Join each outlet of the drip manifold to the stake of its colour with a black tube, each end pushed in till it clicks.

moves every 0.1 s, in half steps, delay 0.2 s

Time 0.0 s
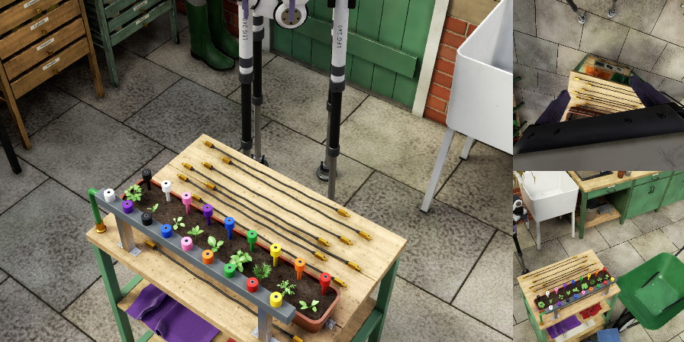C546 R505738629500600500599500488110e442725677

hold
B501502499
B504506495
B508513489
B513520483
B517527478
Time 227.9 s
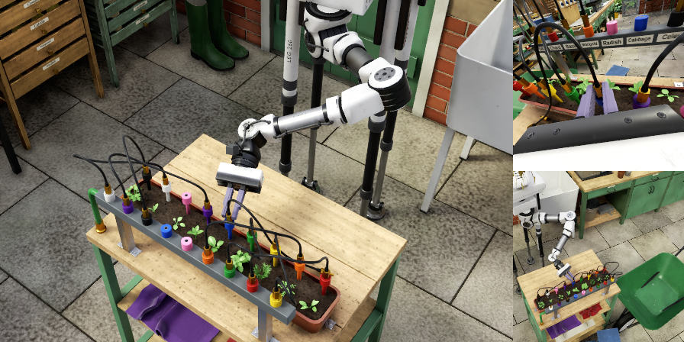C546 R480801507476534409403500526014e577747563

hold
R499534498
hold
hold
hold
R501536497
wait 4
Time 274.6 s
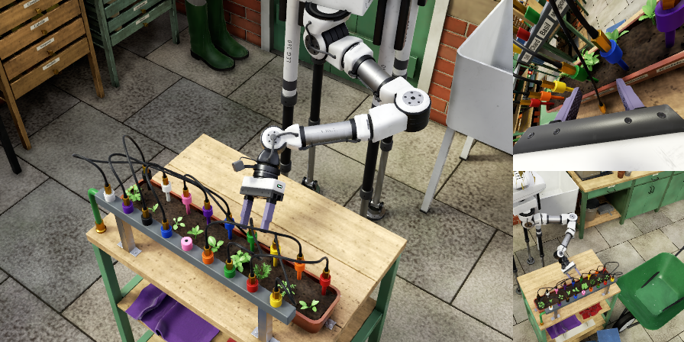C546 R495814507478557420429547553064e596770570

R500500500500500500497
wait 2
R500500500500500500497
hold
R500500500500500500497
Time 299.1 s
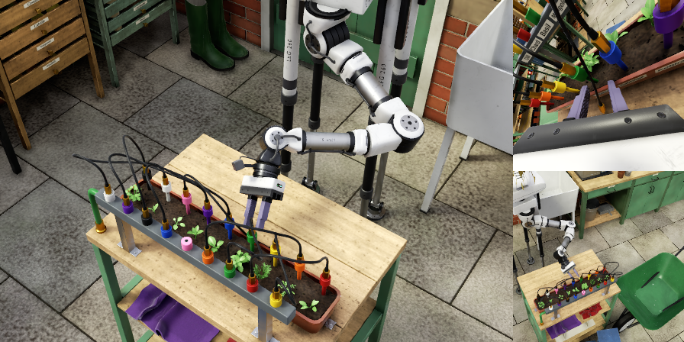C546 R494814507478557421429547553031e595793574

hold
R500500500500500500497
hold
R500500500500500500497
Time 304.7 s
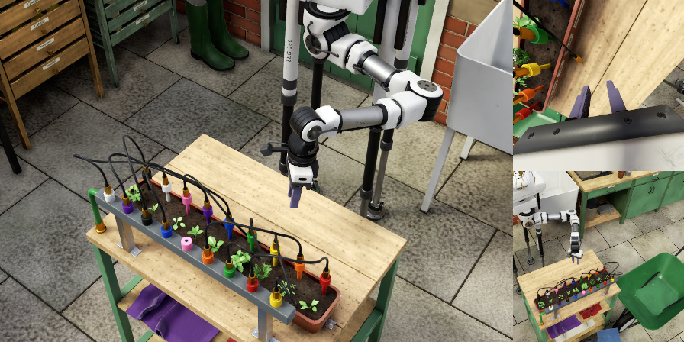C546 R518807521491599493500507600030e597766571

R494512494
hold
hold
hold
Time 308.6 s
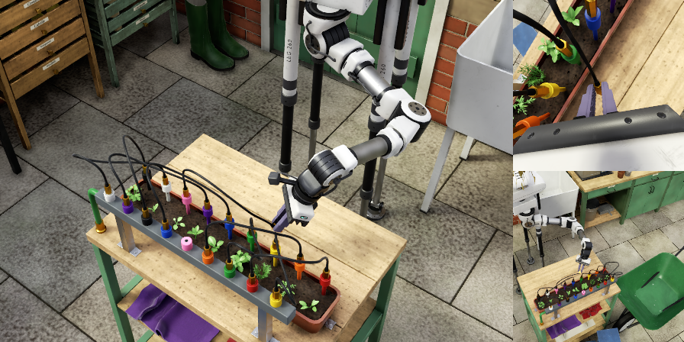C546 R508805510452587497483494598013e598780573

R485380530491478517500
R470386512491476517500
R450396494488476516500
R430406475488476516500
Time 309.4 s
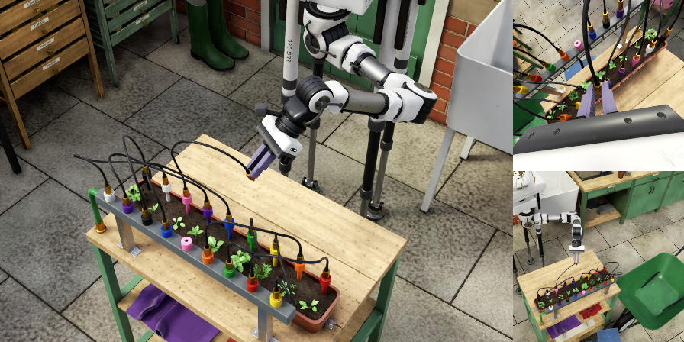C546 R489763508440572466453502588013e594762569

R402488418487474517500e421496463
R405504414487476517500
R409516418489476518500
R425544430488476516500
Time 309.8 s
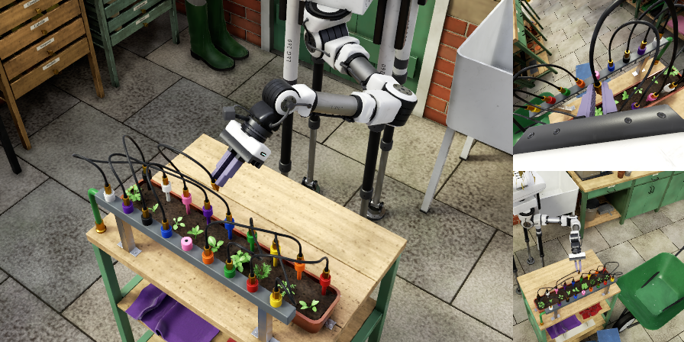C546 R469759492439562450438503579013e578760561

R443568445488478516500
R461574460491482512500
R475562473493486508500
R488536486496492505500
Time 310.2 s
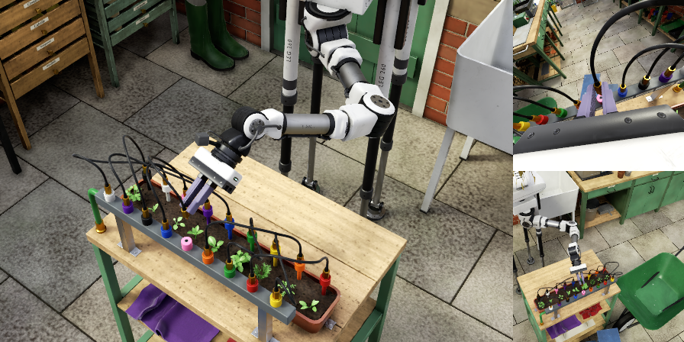C546 R457770480442552437427501568013e567766558

hold
hold
hold
hold
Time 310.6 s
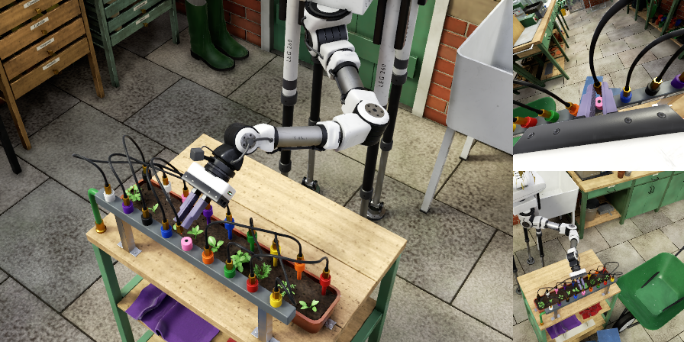C546 R455775479443550434425500566013e566770557

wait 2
R514516504499500503500
R525530504498500504500
R521532500498500504500
R506522494
R494516494
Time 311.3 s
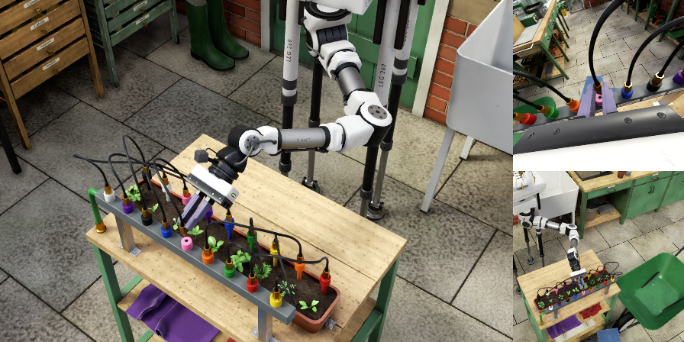C546 R458778479442548434425500566013e570774559

R494514494
R497514495
R497516495
R498522497502498496500
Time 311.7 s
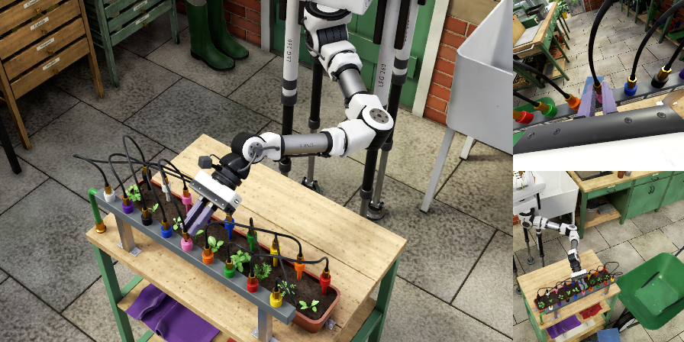C546 R458781478442547434425500566013e569775559

R499528498504498495500
R499528498
hold
R501524497
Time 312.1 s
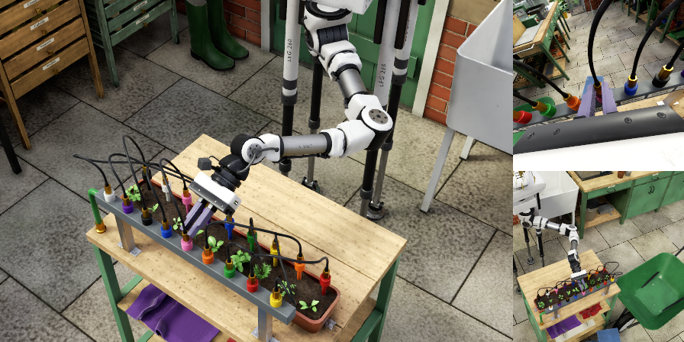C546 R458782478442547433424500565012e569776559

hold
hold
R500528496508500493500
R500532496509500492500
R500536496
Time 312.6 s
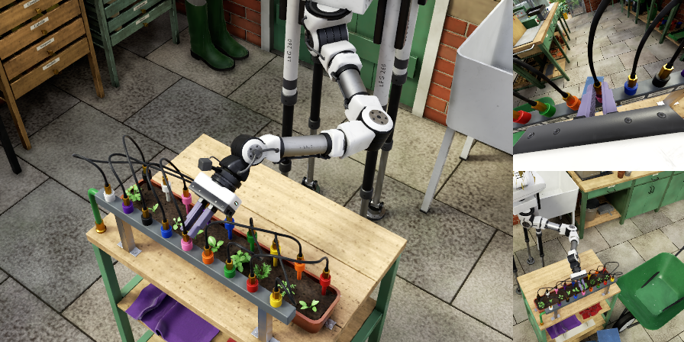C546 R458782478442547433425500566012e569776559

R501538497
R500540496
R500542496
R499544494
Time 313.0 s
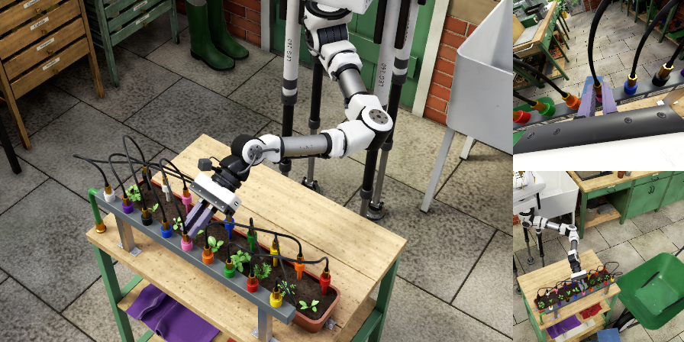C546 R458782478442547434425500566013e569776559

R499544494509498492500
hold
R498542492
R498542492509500492500
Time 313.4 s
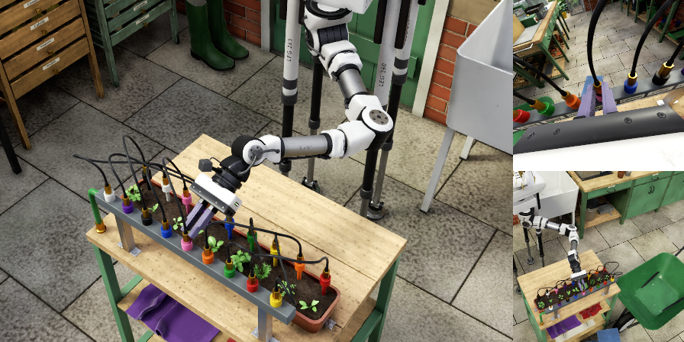C546 R458783478442548434425500566013e569777559

hold
hold
R499540494
hold
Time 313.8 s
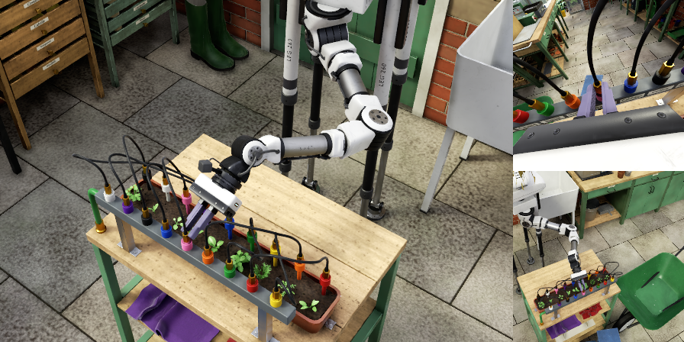C546 R458783478442548434425500566012e569777559

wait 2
R499536494
R499526494504498495500
R500514496501498497500
R500506496500498500500
R500500496
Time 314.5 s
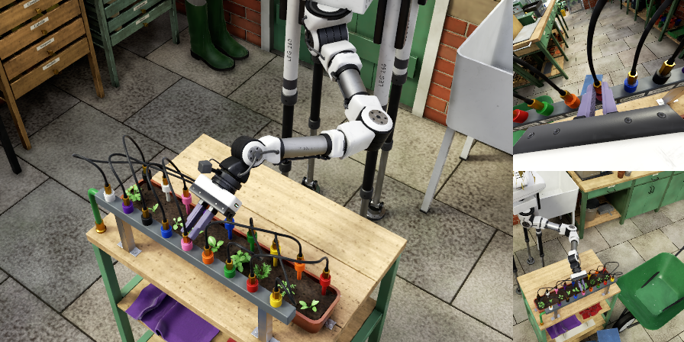C546 R458784478442548434425500566012e569777559

R500498496500500500500
hold
hold
R500498496498498501538
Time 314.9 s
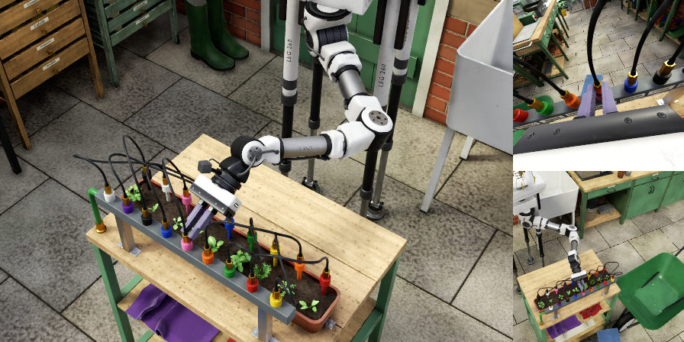C546 R458784478442549434425500566012e569777559

hold
hold
R501498497498500501500
hold
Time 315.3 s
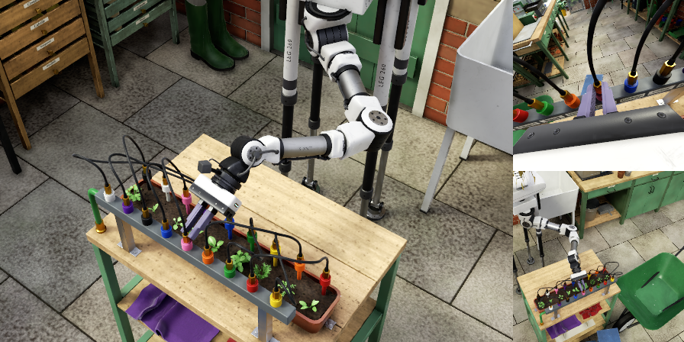C546 R458784478443548434424500566013e569777559

hold
hold
hold
R500500500
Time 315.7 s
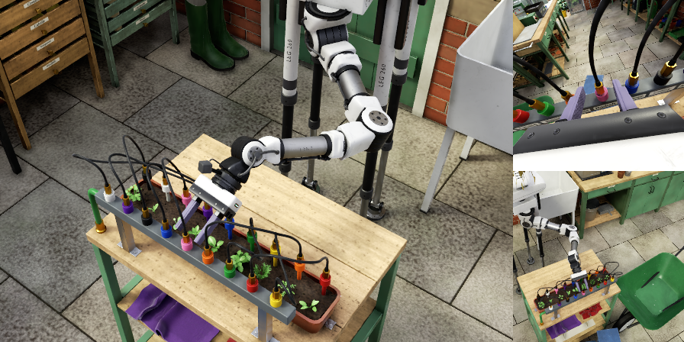C546 R458784478442548434424500566050e569777559

R506492506
R512482514
R522468522498502497500
R530460524494506490500
R535454521486516476500
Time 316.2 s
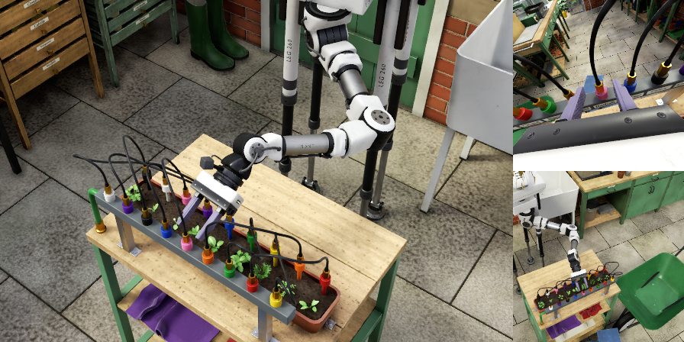C546 R460780480442548434425501566050e572775559

R542456517480526461500
R552454526476530454500
R562452543476530454500
R571452563480526461500
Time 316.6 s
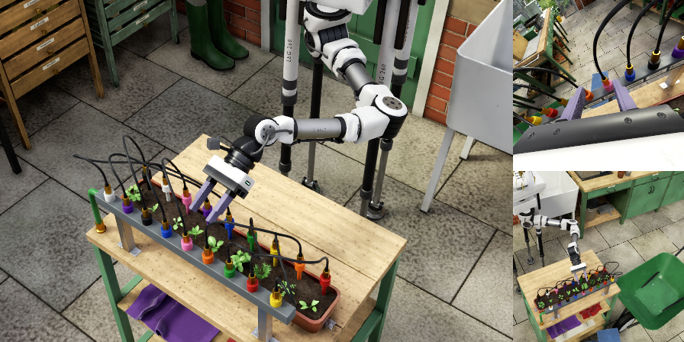C546 R469771485444553436439525575050e580764562

R575454579485522470500
R574460589
R572464593501500497500e581476557
R567470588512484516500
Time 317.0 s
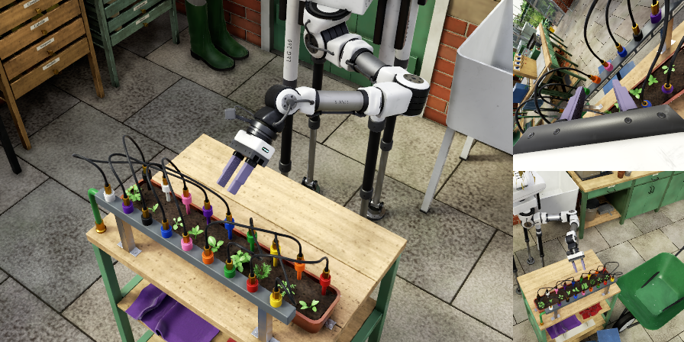C546 R484761500446557438458545578050e595754570

R563474581522470531500
R558480577531458542500
R555482572533454546500
R546484559528460541500
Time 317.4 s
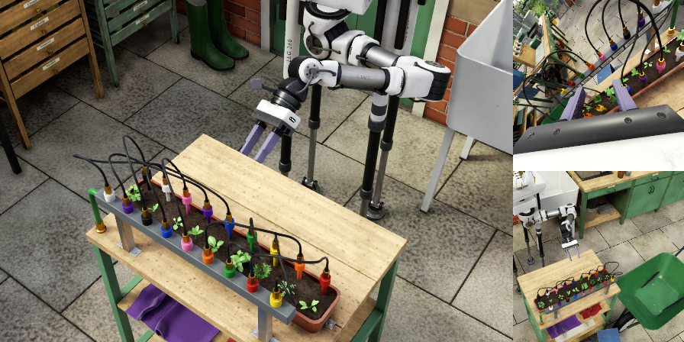C546 R497756517448556435438527574050e608754581

R534488543521470532500
R517494522513484518500
R507498508507494508500
hold
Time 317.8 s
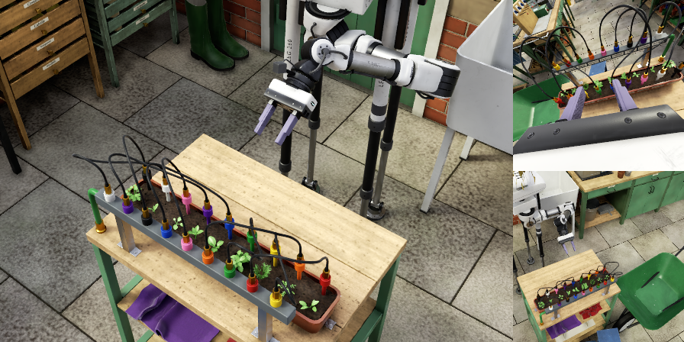C546 R504753526450554433420501560050e614757586

hold
hold
hold
hold
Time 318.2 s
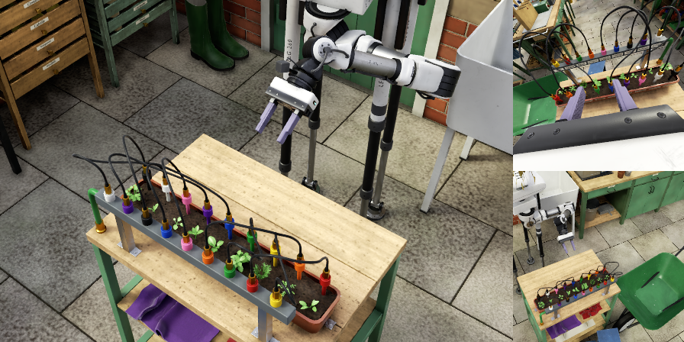C546 R504753526450555433420500560050e614757586

hold
hold
hold
hold
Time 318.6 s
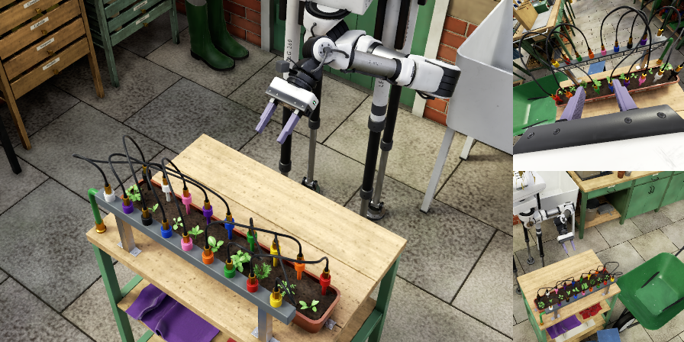C546 R504753526450555433420500560050e614757586

hold
hold
hold
hold
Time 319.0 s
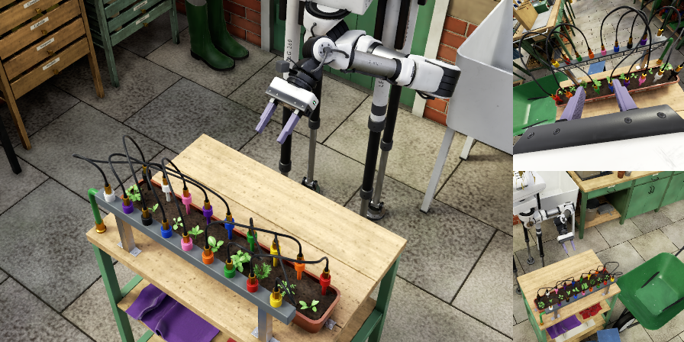C546 R504753526450555433420500560050e614757586

done
